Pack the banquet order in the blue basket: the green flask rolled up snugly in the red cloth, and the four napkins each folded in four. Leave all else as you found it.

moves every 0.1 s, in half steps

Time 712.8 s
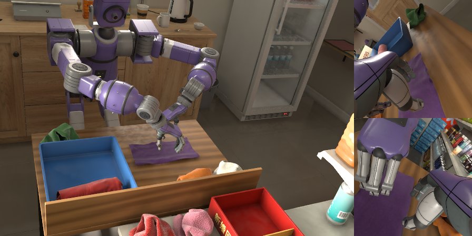C531 R527714546501600500596499529050t515514624i521579625m504579625r487580622e435657559 L524714570507598482589502546050t515486624i521421625m504421626r488421622e565661657

R526520509500480503500 L481518491498522496500
R510508504
R500500497498500499500
hold
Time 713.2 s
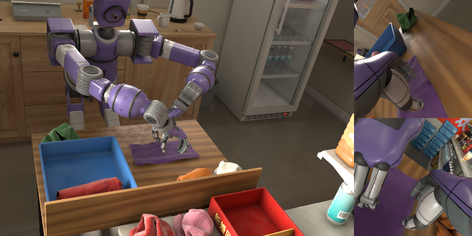C531 R531717547500600501593500538050t515514624i521579625m504579625r487580622e442661564 L521717569507598481593500537050t515486624i521421625m504421626r488421622e564662654

hold
hold
L503500500
hold
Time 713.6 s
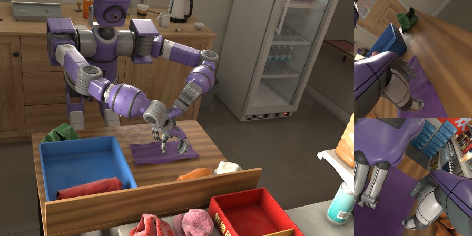C531 R530717547500600500593500537050t515514624i521579625m504579625r487580622e442660564 L522717569507598481593500537050t515486624i521421625m504421626r488421622e564662654

hold
hold
R500518497
R501536496501500498500
R500542497
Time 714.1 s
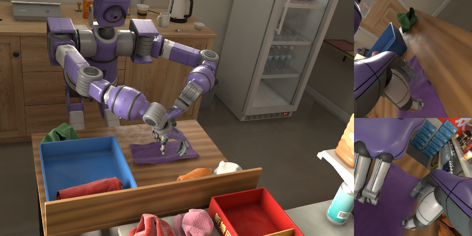C531 R531720547501600501593499537050t515514624i521579625m504579625r487580622e443663564 L522717569507598481593500537050t515486624i521421625m504421626r488421622e564662654

R500534497500500497500
R498524499
R500516500
R500510500
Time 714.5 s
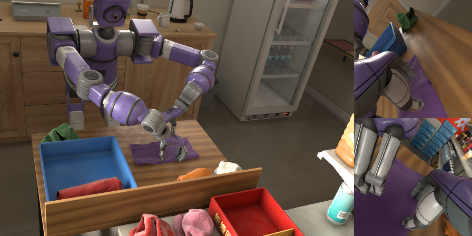C531 R530725546502600500593498537050t515514624i521579625m504579625r487580622e443666565 L522717569507598481593500537050t515486624i521421625m504421626r488421622e564662654

R502508501
hold
hold
Rt500501500
hold
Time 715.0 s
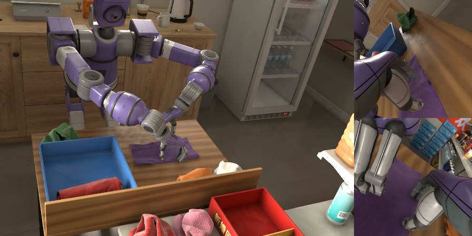C531 R531726546502600500593498537050t515513624i521579625m504579625r487580622e443666565 L522717569507598481593500537050t515486624i521421625m504421626r488421622e564662654

Rt500504500i500497500m500497500r500497500
Rt500506500i500495500m500495500r500495500
Ri500495500r500495500
Ri500495500m500495500r500495500
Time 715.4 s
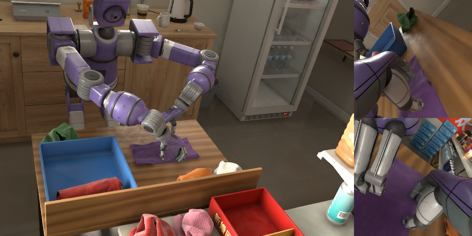C531 R531726546501600500593499537043t514516624i521574625m504575625r487575622e443666565 L522717569507598481593500537050t515486624i521421625m504421626r488421622e564662654

Rt501505500i500495500m500495500r500495500
Ri500495500m500495500r500495500
Rt500505500i500495500m500495500r500495500
Rt500505500i500495500m500495500r500495500
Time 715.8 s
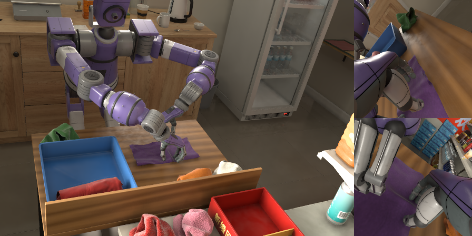C531 R531726546501600500593499537034t515519624i521568625m504568625r487568622e443666565 L522717569507598481593500537050t515486624i521421625m504421626r488421622e564662654

Rt500505500i500495500m500495500r500495500
Rt500506500i500495500m500495500r500495500
Rt501506500i500495500m500495500r500495500
Rt501506500i500495500m500495500r500495500
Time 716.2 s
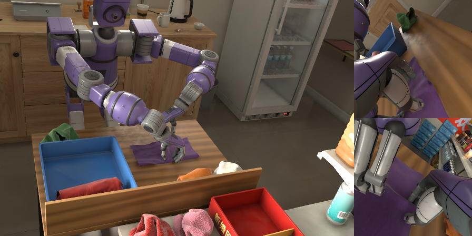C531 R531726546502600500593499537023t515523625i521562625m504562625r487562622e443666565 L522717569507598481593500537050t515486624i521421625m504421626r488421622e564662654

Rt501507500i500495500m500495500r500495500
Rt500507500i500495500m500495500r500495500
Rt500507500i500494500m500495500r500495500
Rt500507500i500494500m500495500r500495500
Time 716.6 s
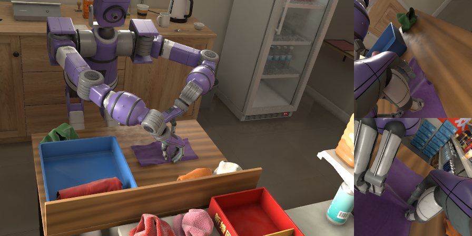C531 R531726546502600500593498537010t515530625i521555626m504556625r487556622e443666565 L522717569507598481593500537050t515486624i521421625m504421626r488421622e564662654

Rt500507500i500494500m500495500r500495500
R500506500t500508499i500494499m500495500r500494500
Rt501508499i500494498m500495500r500494500
Rt501508500m500494500
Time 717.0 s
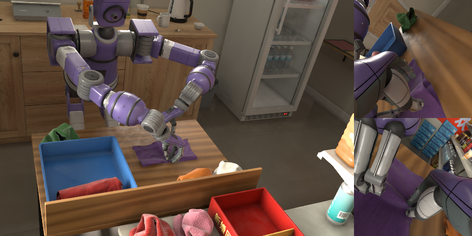C531 R531726546502600500593498537001t514534625i521550625m504551626r487548622e443666565 L522717569507598481593500537050t515486624i521421625m504421626r488421622e564662654

Rt501509497i500495498m501498498
Rt502518494i499491496m501495497
Rt503524491i498487495m501493496
hold
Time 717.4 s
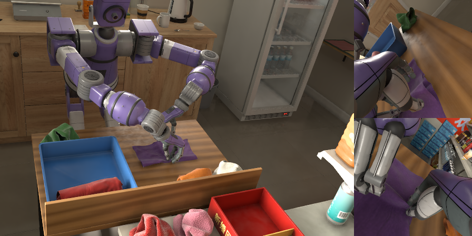C531 R531726546502600500593498537000t514535625i520549625m504551626r487547622e443666565 L522717569507598481593500537050t515486624i521421625m504421626r488421622e564662654

hold
Rt503523492
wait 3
R497506500
hold
hold
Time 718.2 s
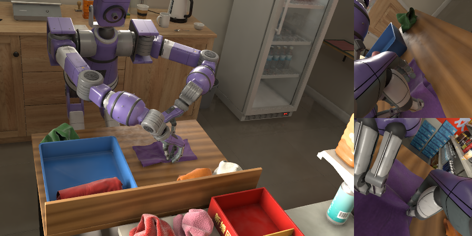C531 R531725546502600500593498537000t514535625i519548625m504551626r487547622e443666565 L522717569507598481593500537050t515486624i521421625m504421626r488421622e564662654

hold
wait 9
R498498499
R498490499
R498484499
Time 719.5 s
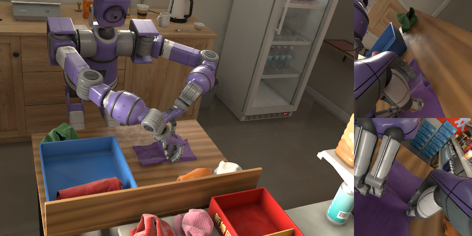C531 R531724546502600500593498537000t514535625i519549625m504550626r487547622e443666565 L522717569507598481593500537050t515486624i521421625m504421626r488421622e564662654

R500482500
R500480500
R500480500
R500480500
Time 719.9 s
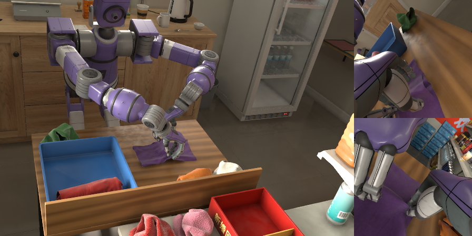C531 R531720546502600500593498537000t514535625i519549625m504550626r487547622e442664564 L522717569507598481593500537050t515486624i521421625m504421626r488421622e564662654

R500480500
R500480500
R500482500
R500490500
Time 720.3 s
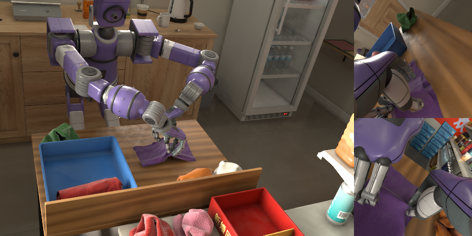C531 R531716546502600500593498537000t514535625i519549625m504550626r487547622e442662563 L522717569507598481593500537050t515486624i521421625m504421626r488421622e564662654

R500496500
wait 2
R500494500 L500494500
R500486500 L500490500
R500482500 L498488499
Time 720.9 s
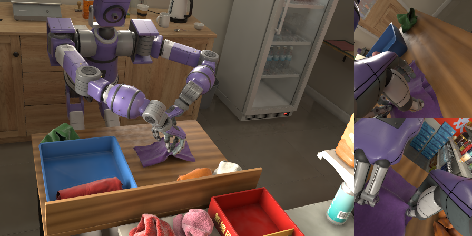C531 R531715546502600500593498537000t514535625i519549625m504550626r487547622e441661563 L522716569507598481593500537050t515486624i521421625m504421626r488421622e564662654

R500484500 L498488499
R500484500 L497488500
R500482500 L497488500
R500482500 L498488499
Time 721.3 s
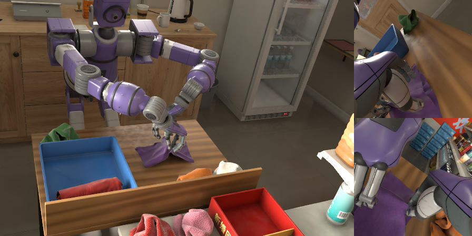C531 R531711546502600500593498537000t514535625i519549625m504550626r487547622e441659563 L521713569507598481593500537050t515486624i521421625m504421626r488421622e564661654

R500484500 L498488499
R500484500 L498488499
R500484500 L498488499
R500488500
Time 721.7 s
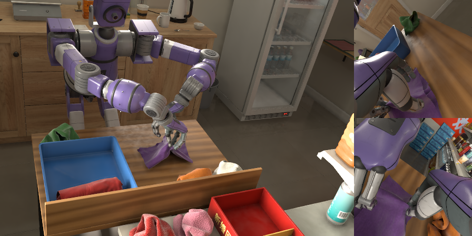C531 R531708546502600500593498537000t514535625i519549625m504550626r487547622e441657563 L521711569507598481593500537050t515486624i521421625m504421626r488421622e564660654

hold
L500500500
hold
L500502500
L503510497
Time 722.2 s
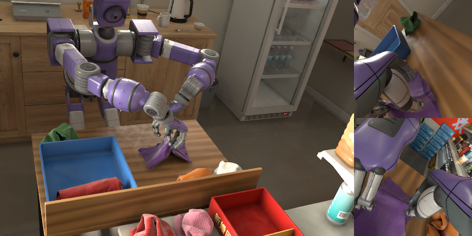C531 R531707546502600500593498537000t514535625i519549625m504550626r487547622e441657563 L521711569507598481593500537050t515486624i521421625m504421626r488421622e564660654

L504518495e500498497
L504524493
L504524493
L502526494
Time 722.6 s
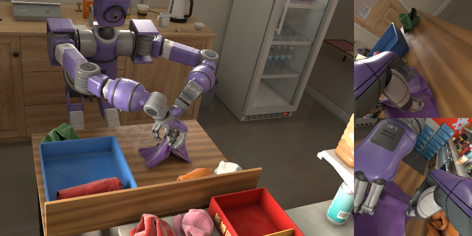C531 R531708546502600500593498537000t514535625i519549625m504550626r487547622e441657563 L522715567507598481593500537050t515486624i521421625m504421626r488421622e564661652

L502524494
L501524496
L501524496
L503524497
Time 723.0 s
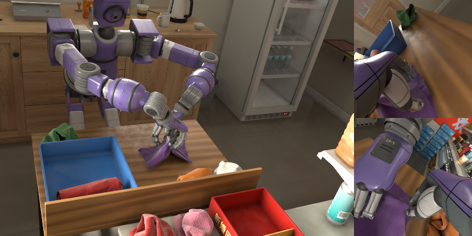C531 R531708546502600500593498537000t514535625i519549625m504550626r487547622e441657563 L522720566507598481593500537050t515486624i521421625m504421626r488421622e564663651

L503524497
L501524496
L500522497
L500516500
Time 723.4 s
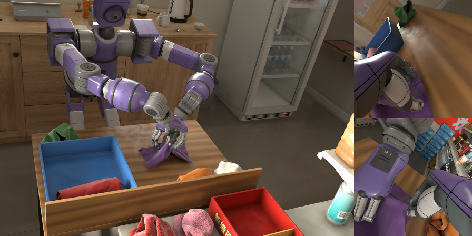C531 R531708546502600500593498537000t514535625i519549625m504550626r487547622e441657563 L522725566507598481593500537050t515486624i521421625m504421626r488421622e563665650

hold
L501500498
hold
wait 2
Lt500495500i500503500m500504500r500504500
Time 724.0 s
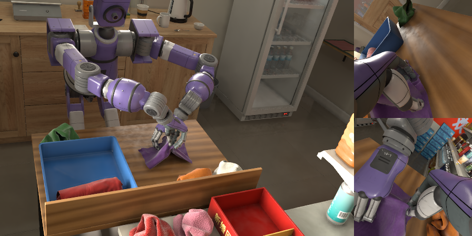C531 R531708546502600500593498537000t514535625i519549625m504550626r487547622e441657563 L523725566507598481593500537050t515486624i521421625m504421626r488421622e563665650

Lt500494500i500505500m500505500r500505500
L500500497t500494500m500505500r500505500
L501500496t500496500i500505500m500505500r500506500
Lt500496500i500504500m500506500r500506500
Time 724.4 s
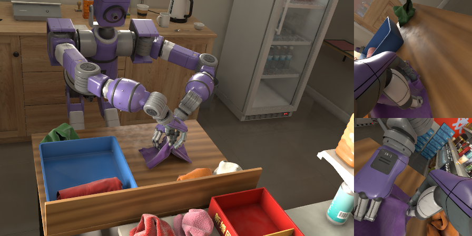C531 R531707546502600500593498537000t514535625i519549625m504550626r487547622e441657563 L523725565507598481593500537038t515479624i521426625m504427626r488427622e563665650

L501500498t500496500i500504500m500506500r500506500
L501500498t500496500i500504500m500506500r500506500
Lt500496500i500504500m500506500r500506500
Lt500496500i500504500m500506500r500506500
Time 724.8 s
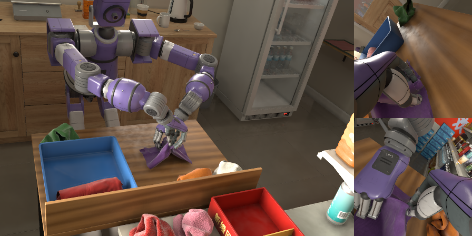C531 R531707546502600500593498537000t514535625i519549625m504550626r487547622e441657563 L523725565507598481593500537027t515475624i521432625m504434626r488435622e563665650

Lt500495500i500504500m500506500r500506500
Lt500495500i500504500m500506500r500506500
Lt500495500i500504500m500506500r500506500
Lt500495500i500504500m500506500r500506500
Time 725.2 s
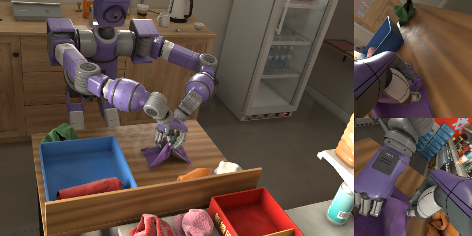C531 R531707546502600500593498537000t514535625i519549625m504550626r487547622e441657563 L523725565507598481593500537015t515469625i521437625m504442626r488442622e563665650

Lt500495500i500505500m500506500r500506499
Lt499495500i500505500m500506499r500506499
Lt499495500i500505500m500506499r500505500
Lt500494500i500505500m500506500r500504500
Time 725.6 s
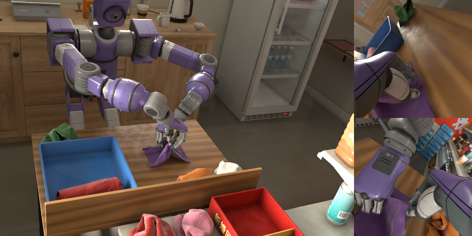C531 R531707546502600500593498537000t514535625i519549625m504550626r487547622e441657563 L523725565507598481593500537004t515464625i521442625m504449625r488449621e563665650

Lt500494500i500505500r500503500
Lt500492499i500506500
Lt500491499i500506500
Lt500496498i500507498
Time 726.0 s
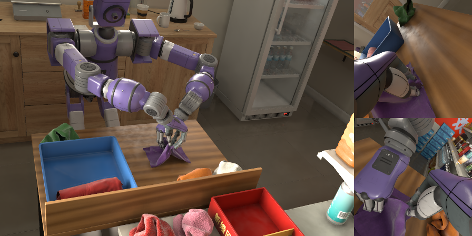C531 R531707546502600500593498537000t514535625i519549625m504550626r487547622e441657563 L523725565507598481593500537000t515462626i522447626m504450627r488452622e563665650

Lt501491497i499505498m500505497
Lt501483494i499508497m501506496
Lt502476492i499509496m501507496
Lt502475491i499510495
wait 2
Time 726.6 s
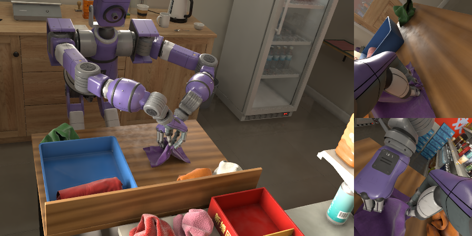C531 R531708546502600500593498537000t514535625i519549625m504550626r487547622e441657563 L523725565507598481593500537000t515462626i522450625m504452626r488453622e563665650

R500498497 L497486503503500500500
R500494497 L496470507
R501490496500500503500 L496460507504500501500
R501488496 L496462507506500502500
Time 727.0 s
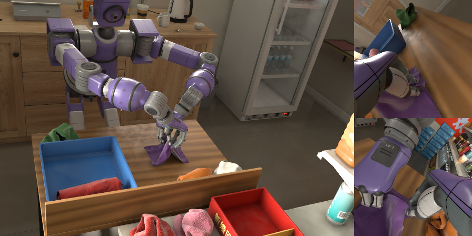C531 R531706546501600501593499537000t514535625i519549625m504550626r487547622e442656563 L522719566507598483593500537000t515462626i522450625m504452626r488453622e563664650

R501486496499500502500 L496462505
R500486494499500502500 L496462502503500503500e501482498
R500484494 L494462500504500501500e501480496
R498480496 L496462499506500502500e499482489
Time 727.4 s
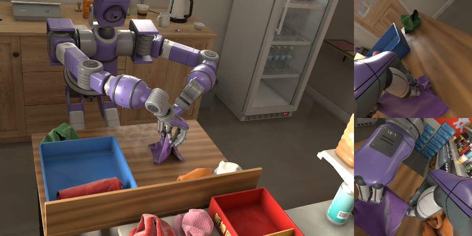C531 R531703545500600500593500537000t514535625i519549625m504550626r487547622e443655564 L521712567506599486593500537000t515462626i522450625m504452626r488453622e564660650

R497478495 L497462497
R495474493 L497460497503500503500
R495472493 L495462496504498501500
R494470495 L494464495504498501500
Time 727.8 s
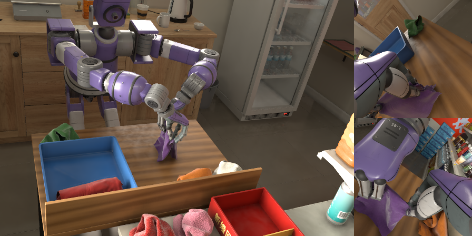C531 R530698544500600500593500538000t514535625i519549625m504550626r487547622e443652564 L521705566505599488593500538000t515462626i522450625m504452626r488452622e563658648

R494468495 L494462495504500501500
R494466495 L494462495
R492462493e497472500 L492462493503500503500
R491462495 L492464493
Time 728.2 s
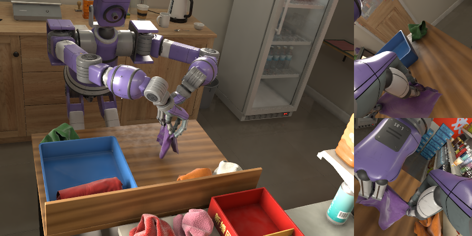C531 R528690542500600500593500537000t514535625i519549625m504550626r487547622e442648564 L519696565503600491593500538000t515462626i522450625m504452626r488452622e563655645

R494476495 L497476495503500500500
R498492499
hold
L500502500
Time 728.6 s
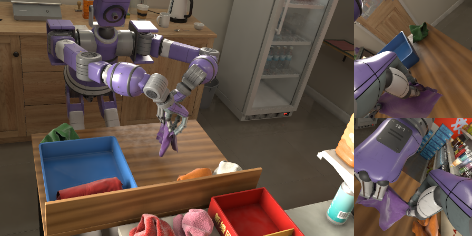C531 R528688542500600500593500537000t514535625i519549625m504550626r487547622e442646564 L519694565504600492593500538000t515462626i522450625m504452626r488452622e562654644

hold
hold
L498500499
L497500500
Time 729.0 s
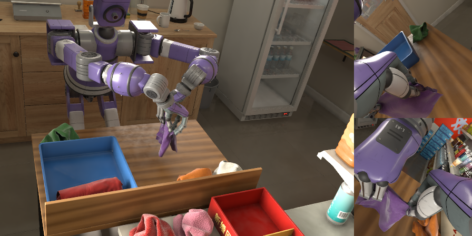C531 R528688542500600500593500537000t514535625i519549625m504550626r487547622e442646564 L519694564504600492593500538000t515462626i522450625m504452626r488452622e562654644

hold
L500500500
hold
hold
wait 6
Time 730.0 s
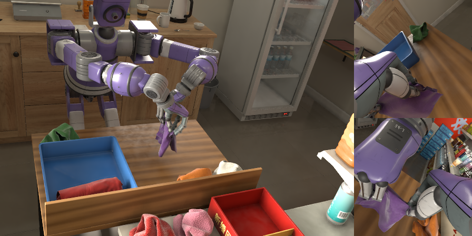C531 R528688542500600500593500538000t514535625i519549625m504550626r487547622e442646564 L518694564504600492593500538000t515462626i522450625m504452626r488452622e562654644

R482498481 L482500481
R462496462 L462500462
R450496451 L450500451e481494446
R450496454 L451500452e478492443
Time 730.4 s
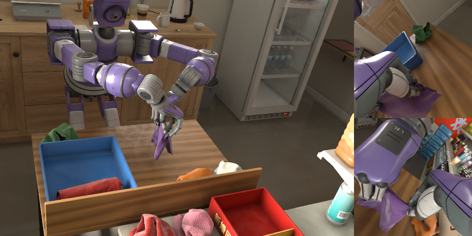C531 R522688536500600500593500537000t514535625i519549625m504550626r487547622e438646561 L512694558504600492593500538000t515462626i522450625m504452626r488453622e560654636

R453496459 L453500457e476494448
R453498459 L452500461e475496449
R452498464 L452498464e476496455
R449500467 L451500465e476498458
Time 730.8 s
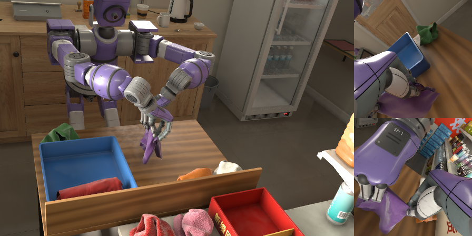C531 R512687528500600500593500537000t514535625i519549625m504550626r487547622e431646558 L502694550504600492593499537000t515462626i522450625m504452626r488453622e555653626

R450498470 L450500470e474496459
R449500474 L449500474e475498462
R447500475 L449500477e475496465
R446504477 L447504478e475498468
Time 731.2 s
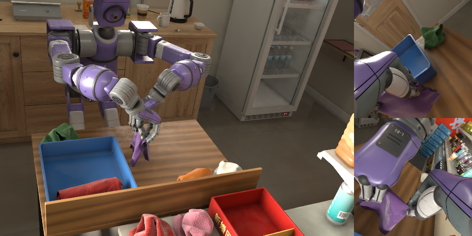C531 R502687523500600500593500537000t514535625i519549625m504550626r487547622e422647554 L493694545504600492593499537000t515462626i522450625m504452626r488453622e549652618

R443504477 L447504478e472496465
R445506478 L447506478e471500467
R446508477 L447508478e472500471
R449508480 L449508480499500502500
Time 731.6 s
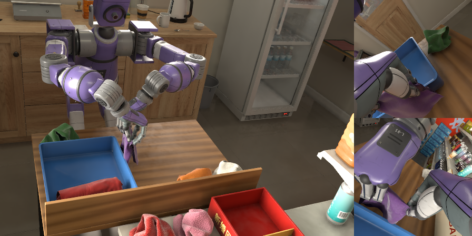C531 R490688517500600500593500537000t514535625i519549625m504550626r487547622e413647552 L481695540504600492593500538000t515462626i522450625m504452626r488453622e543651611

R450512481 L455512482
R450510481 L455508482
R453512481 L456512483
R455514482 L456514483
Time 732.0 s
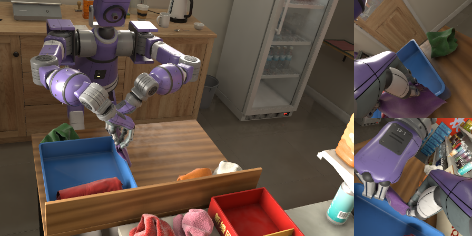C531 R479691513500600500593500537000t514535625i519549625m504550626r487547622e405650550 L471698536503600492593500538000t515462626i522450625m504452626r488453622e537653605

R458516482e473504498 L459518483
R459520483e476504497 L461518484
R461520484e473506500 L463520484
R461522484 L465520485
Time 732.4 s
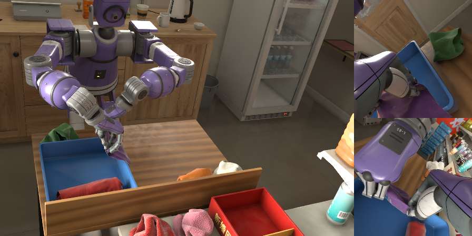C531 R471694510500600500593500537000t514535625i519549625m504550626r487547622e399651550 L463701532503600492593500537000t515462626i522450625m504452626r488453622e531654600

R463522484 L466520487
R466522487501500498500 L468518488500500497500e472500484
R466520487501500496500 L471520488501500496500e467498480
R468520488501500496500 L472518489501500496500
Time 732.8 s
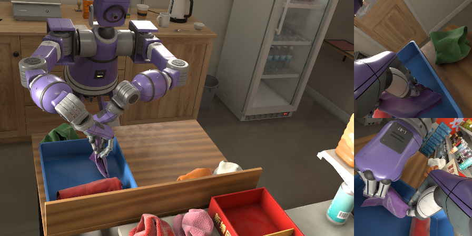C531 R464699507501600501593498538000t514535625i519549625m504550626r487547622e395654550 L457705530505600492593498537000t515462626i522450625m504452626r488453622e525655597

R469524487503500497500 L472522489501500496500
R474522488501500496500 L475518489
R474524488501500496500 L477520490501500496500
R474522491501500496500 L478520492501500496500
